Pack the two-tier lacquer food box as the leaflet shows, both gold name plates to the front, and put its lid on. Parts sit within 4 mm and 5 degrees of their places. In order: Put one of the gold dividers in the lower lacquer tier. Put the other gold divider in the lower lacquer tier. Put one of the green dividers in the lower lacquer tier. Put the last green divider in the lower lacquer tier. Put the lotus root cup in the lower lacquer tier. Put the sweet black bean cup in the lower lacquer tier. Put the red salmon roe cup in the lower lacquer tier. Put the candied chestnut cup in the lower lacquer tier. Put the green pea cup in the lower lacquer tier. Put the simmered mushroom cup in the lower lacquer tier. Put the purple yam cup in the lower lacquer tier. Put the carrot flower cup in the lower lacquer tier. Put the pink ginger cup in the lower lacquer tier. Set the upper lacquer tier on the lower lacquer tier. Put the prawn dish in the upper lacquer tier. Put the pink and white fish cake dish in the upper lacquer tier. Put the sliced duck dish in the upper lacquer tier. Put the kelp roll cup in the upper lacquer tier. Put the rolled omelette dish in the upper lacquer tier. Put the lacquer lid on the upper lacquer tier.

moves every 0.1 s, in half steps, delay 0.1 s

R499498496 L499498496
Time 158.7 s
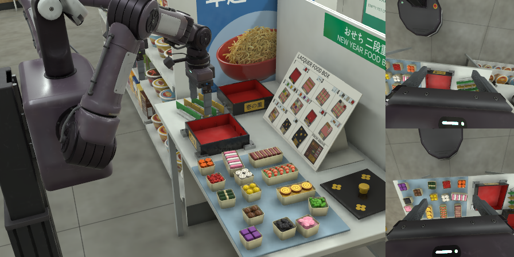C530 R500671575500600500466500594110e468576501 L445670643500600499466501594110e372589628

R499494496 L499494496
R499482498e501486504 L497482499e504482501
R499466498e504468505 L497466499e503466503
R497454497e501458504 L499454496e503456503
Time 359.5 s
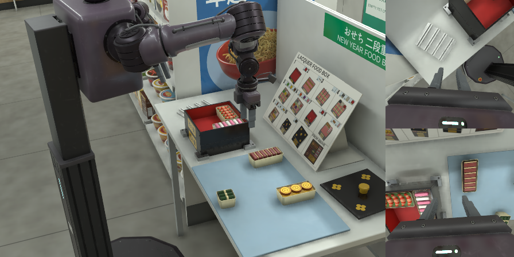C530 R543715616500600500531500405060e533605553 L464705704529595485456500410031e373617722

R545554442e503548468
R534544456e501532483
R524530470e500518494
R512514484e501510496
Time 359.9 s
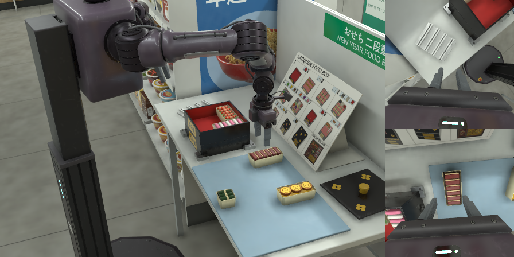C530 R552725605499600500531500405063e534613547 L464705704529595485456500410031e373618722

hold
hold
R497500499
hold
hold
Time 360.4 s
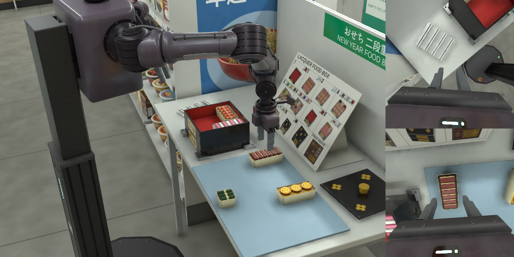C530 R553727604500600500531500405063e534613547 L464705704529595485456500410031e373618722

R499506498
R500512500
R500514500
R500512500
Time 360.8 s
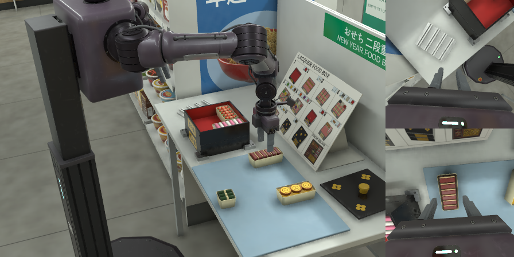C530 R554729604500600500531500405063e534615548 L464705704529595485456500410031e373618722

R500512500
R500514500e501518504 Le507500502
R499514498502498499500e503522501
R499514498e501520502
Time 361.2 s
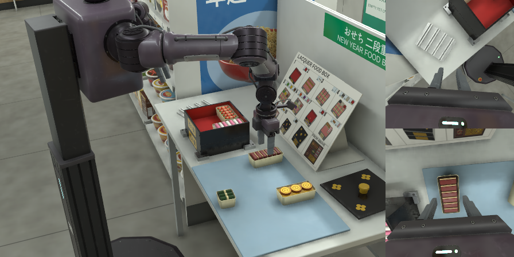C530 R554732605500600500532500405063e534618548 L464705704529595485456500410031e373618722

R499514498e499514504
R499514498499500498497e501514510
R499514498499500498496
R497512499500500500500
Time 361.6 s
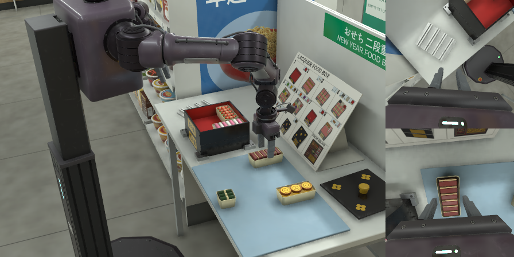C530 R554735605501600500532500405063e534620549 L464706704529595485456500410031e373618722

hold
R499502496500500500497
hold
R499498498500500500497
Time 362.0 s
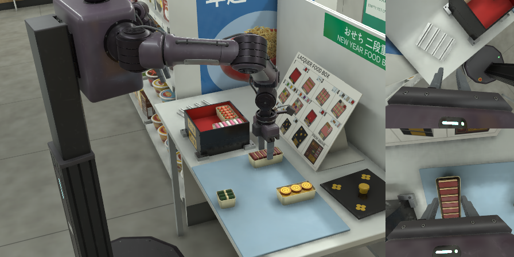C530 R554737605500600500532500405056e534621549 L464705704529595485456500410031e373618722

hold
hold
hold
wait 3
R497474499
